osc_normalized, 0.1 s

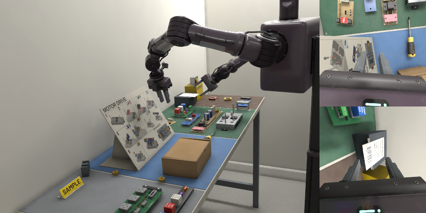R 733 -405 112, 81 12 -58, 57 9 82, 60. L 588 152 208, 0 -34 -94, -100 1 0, 28. Base. Camera -329 1337 616, 60 -75 -28, -79 -61 -8

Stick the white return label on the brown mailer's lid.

[0.039, 0.006, -0.027, 0.000, 0.000, 0.000, -0.09, 0.000, 0.000, 0.000, 0.000, 0.000, 0.000, 0.49, 0.000, 0.000, 0.000]
